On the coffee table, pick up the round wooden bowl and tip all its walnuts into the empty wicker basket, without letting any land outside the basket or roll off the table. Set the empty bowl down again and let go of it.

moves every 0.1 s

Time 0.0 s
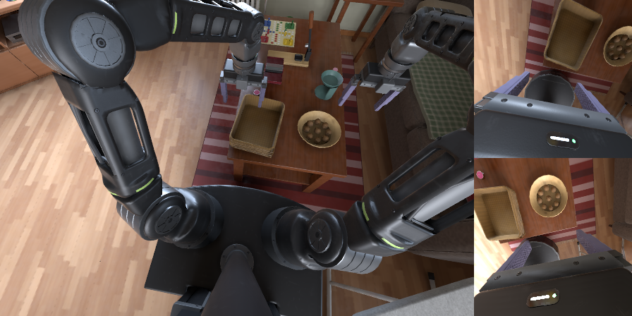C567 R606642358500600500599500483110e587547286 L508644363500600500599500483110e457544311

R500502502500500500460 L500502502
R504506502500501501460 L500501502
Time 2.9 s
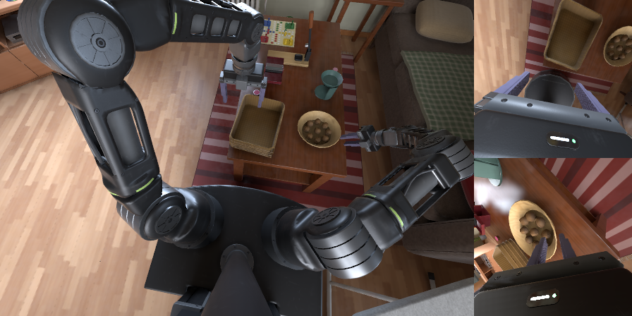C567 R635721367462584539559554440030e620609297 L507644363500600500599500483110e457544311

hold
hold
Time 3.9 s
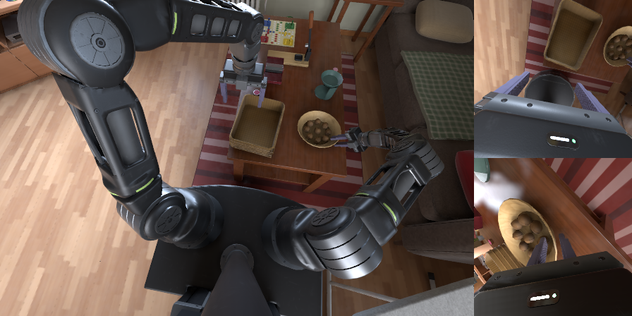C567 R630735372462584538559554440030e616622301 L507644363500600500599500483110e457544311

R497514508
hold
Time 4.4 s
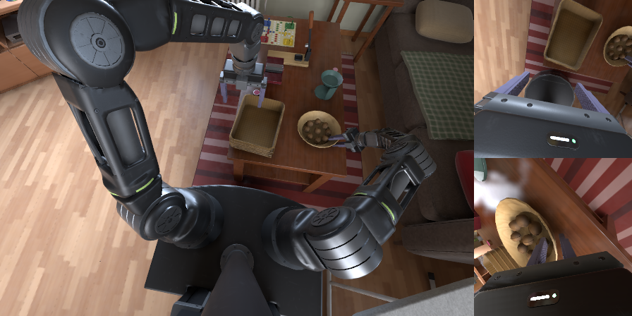C567 R629737374462584539559554440030e615625302 L507644363500600500599500483110e457544311

R502503502500500500470
hold
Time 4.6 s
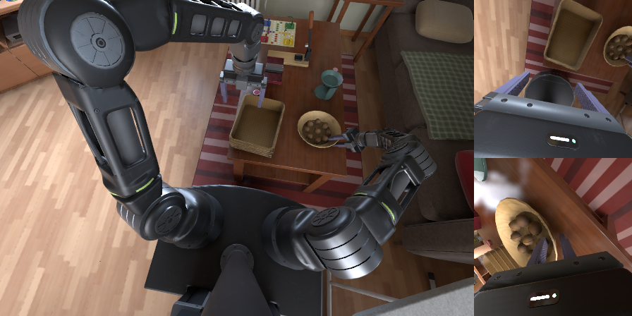C567 R629737373462584539559554440030e615625302 L507644363500600500599500483110e457544311

R502503503
hold
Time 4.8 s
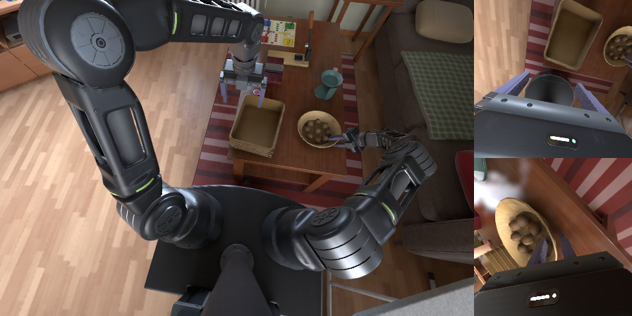C567 R629737373462584539559554440030e615625302 L507644363500600500599500483110e457544311

hold
hold
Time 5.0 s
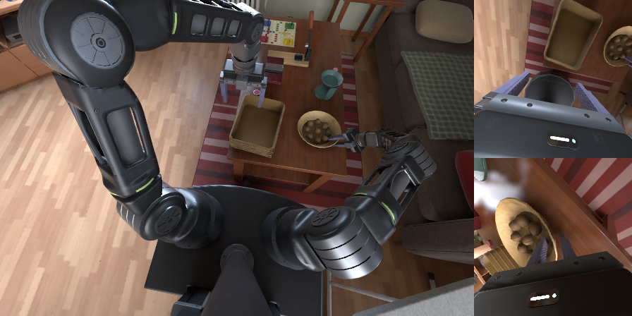C567 R629737374462584539559554440030e615625302 L507644363500600500599500483110e457544311

hold
hold
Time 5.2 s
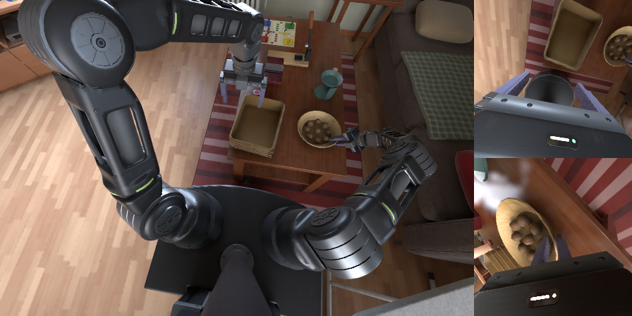C567 R629736374462584539559554440015e615625302 L507644363500600500599500483110e457544311

hold
hold
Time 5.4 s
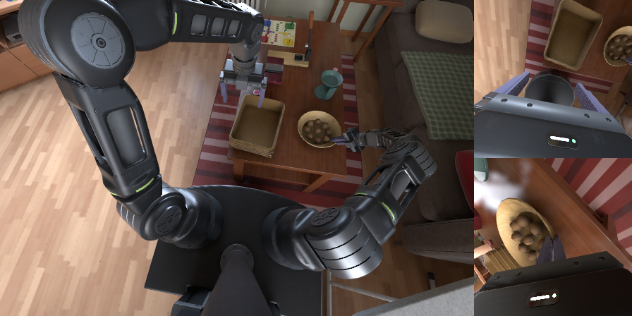C567 R629736374462584539559554440006e615625302 L507644363500600500599500483110e457544311

hold
hold
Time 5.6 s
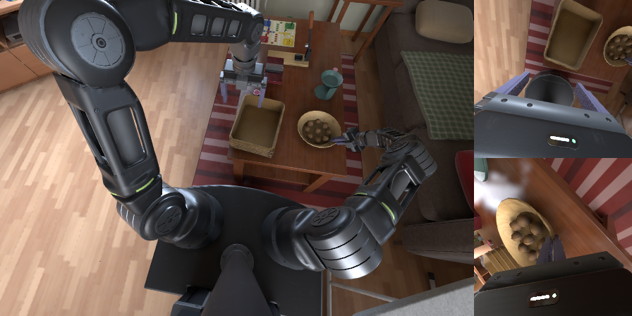C567 R629736374462584539559554440005e615625302 L507644363500600500599500483110e457544311

R502501502
R501494502
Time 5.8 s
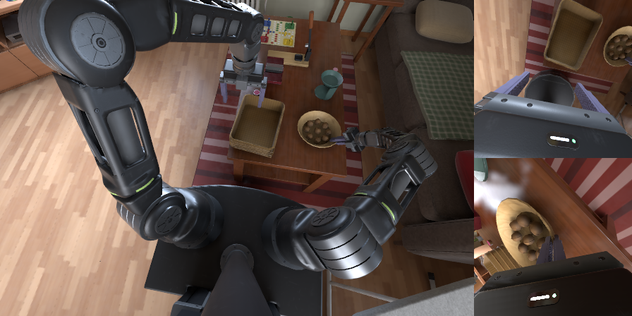C567 R629736374463584539559554440005e615624302 L507644363500600500599500483110e457544311

R501481502
R501467503
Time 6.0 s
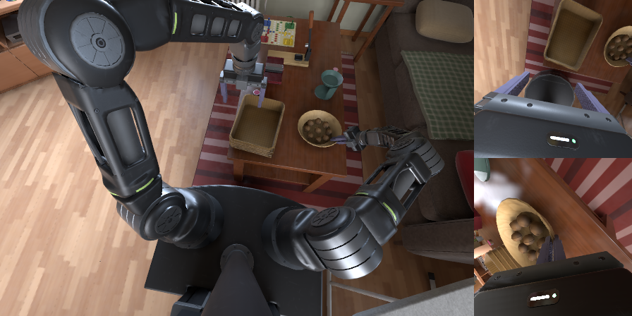C567 R629732373463585538559553439005e616619302 L507644363500600500599500483110e456544310

R501460502
R500458502
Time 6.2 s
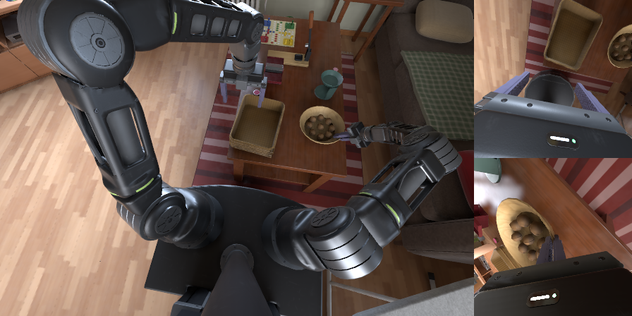C567 R629723373464585538559553439005e617610301 L507644363500600500599500483110e456544310

R500462502
R501470502
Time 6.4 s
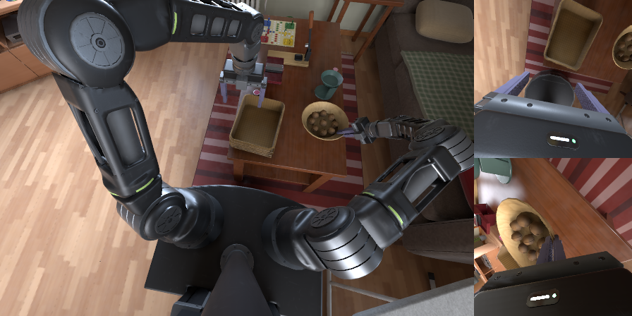C567 R629714373463585538559553439005e617602300 L507644363500600500599500483110e457544311

R501482501
R501493502
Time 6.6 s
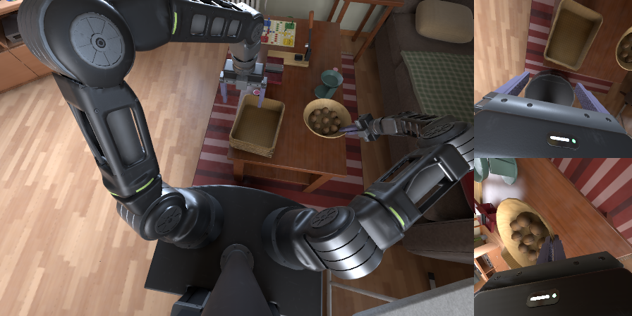C567 R629710373463585538559553439005e617599300 L507644363500600500599500483110e457544311

hold
hold
